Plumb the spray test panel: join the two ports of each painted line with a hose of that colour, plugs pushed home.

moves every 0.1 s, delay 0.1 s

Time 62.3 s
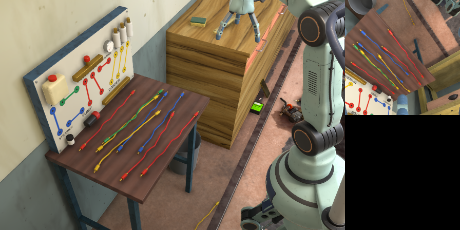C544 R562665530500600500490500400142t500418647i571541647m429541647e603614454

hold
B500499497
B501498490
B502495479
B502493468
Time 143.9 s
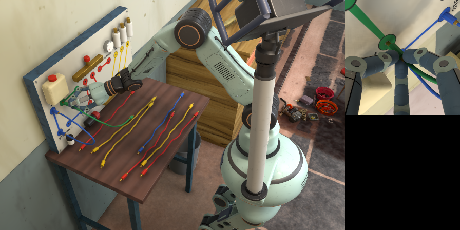C544 R405723490409534478535536413006t500485646i511503646m494501647e518637488

R496499502t500499500m509495495
R495498503t500501500
R494497505
R494498506
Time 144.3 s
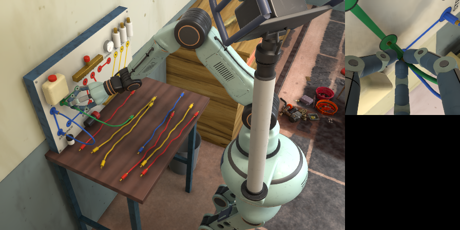C544 R404723490409534478535536413007t500484647i512503646m494502647e518638488

R494498506
R493499506i492498497
R492499506i491496497
R492499507
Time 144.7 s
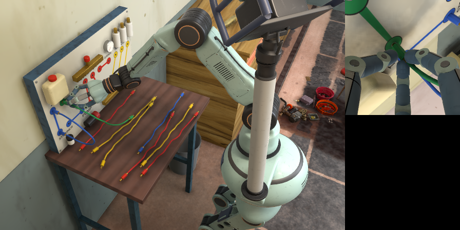C544 R404722492409534477535536414008t500484647i511506646m495504647e518638489

R491500507
R491500506
R491500506
hold
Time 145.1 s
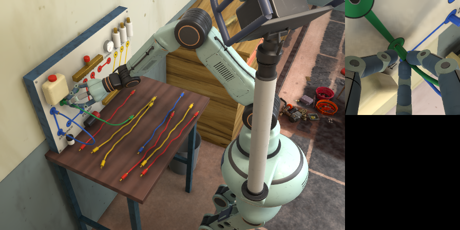C544 R403721493409534477535536414010t500484647i511509647m495507647e518638489

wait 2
R490501504
R489501504
R488501503
R488502503
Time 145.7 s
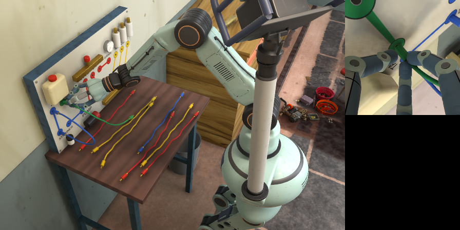C544 R403721493409534477536536414011t500484647i511509647m495508648e517638489

R490502503
hold
hold
Rt500498500i505500499m495498498
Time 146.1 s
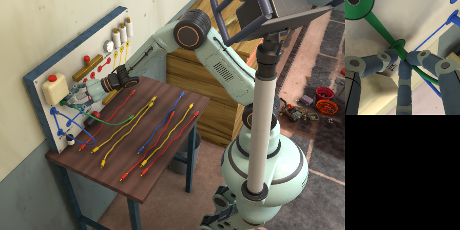C544 R402722492409534477535536414010t500484647i511509647m494507647e517639489

R493501503i506500499m488502499
R495501502i506499499m486502499
R499501500i505498500m488502499
R503499498i503497500m497501500
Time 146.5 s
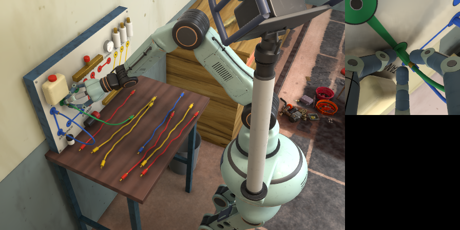C544 R401722493409534478535536413022t500482647i517509646m482509646e517639489

R506498498i500499500m502500501
R507498499i498500500
R508498501
R509497502
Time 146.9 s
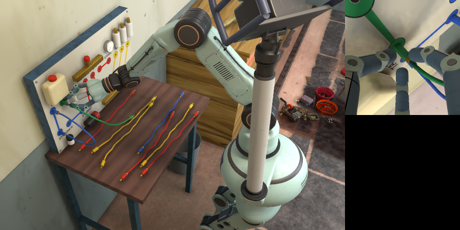C544 R404721493409534478534536413021t500482647i516509646m484509647e519637489

R511496502m501500500
R514495501500499500500
R517494502
R523497505500504495500
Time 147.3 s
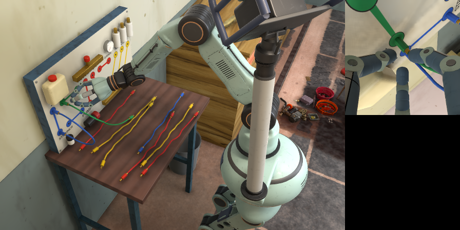C544 R410719493409534477535536414020t500482647i516509646m484509647e523634489

R527500509500509490500
R525506512500514484500
R520512514500517480500
R517514514500519478500
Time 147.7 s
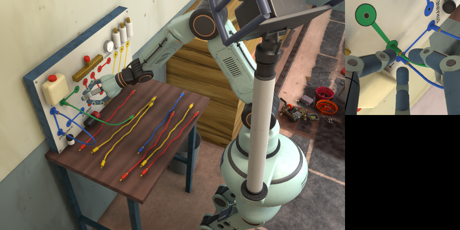C544 R421722499415553494525530408020t500482647i515509646m484509647e531627485

R515515513500520478500
R515517513501521479500
R516518513502522479500
R518520511502522478500
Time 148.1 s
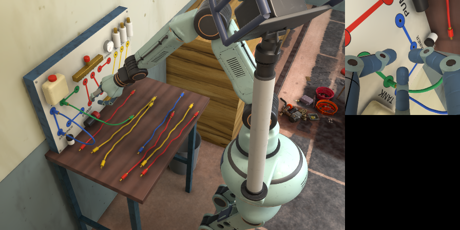C544 R428730506438576518505526404020t500482647i515509646m484509647e531625481

R518520512503523478500
R519521511503524478500
R519522510503524479500
R520523509504524479500
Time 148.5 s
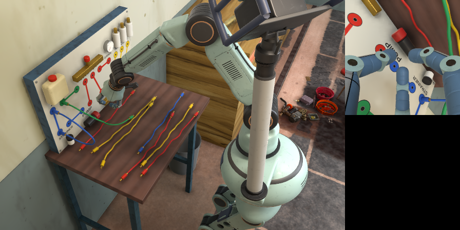C544 R438739511474589537481533407020t500482647i515509646m484509647e523631479

R521525509504524479500
R521530509504524479500
R520535508504523480500
R513535505503515487500
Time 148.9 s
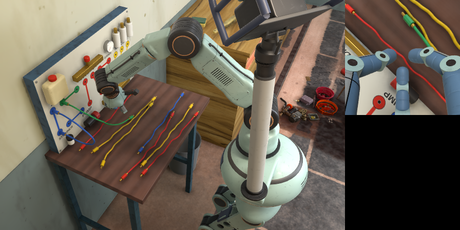C544 R448751516516588544463547420020t500482647i515509646m484509647e508645480

R506532502502507494500
R503522501
R500513500500499500500
hold
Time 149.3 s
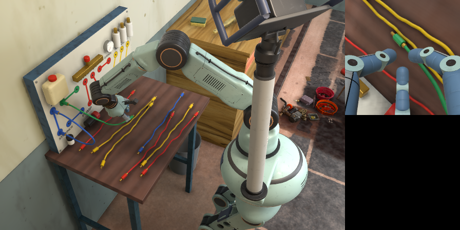C544 R450761516523586545461550423020t500482647i515509646m484509647e503653481

hold
R500500500
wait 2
R501502502
R503505505
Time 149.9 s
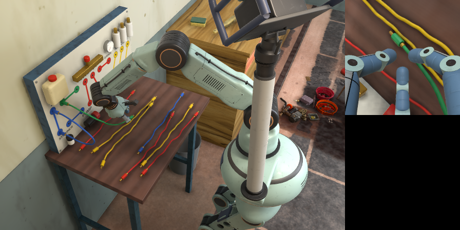C544 R450762516523586545461550423020t500482647i515509646m484509647e503653481

R505510508
R506513511
R507514512
R506513510500499500500
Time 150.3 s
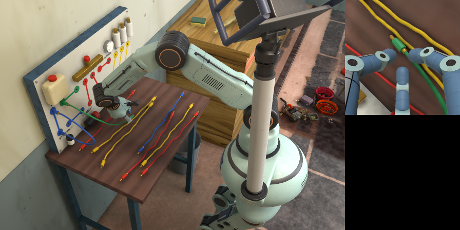C544 R452766520523586545461550423020t500482647i515509646m484509647e502655483

R504512506
R501510502
R500508500
R500505500
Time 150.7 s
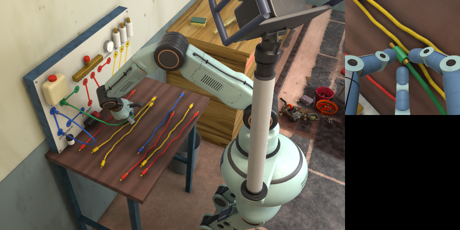C544 R453771522522586545462550422020t500482647i515509646m484509647e501657484

R500502500
hold
hold
Rt500502500i491495498m510494497
hold
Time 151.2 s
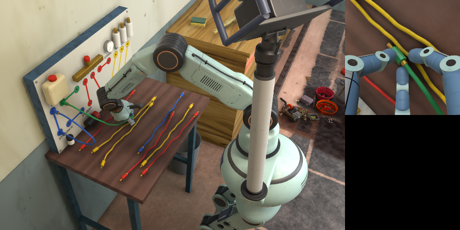C544 R453772522522586545462550422017t500483647i514508646m486508646e501658484

Ri491495497m510494496
Ri491495496m509495496
hold
Rt500501500
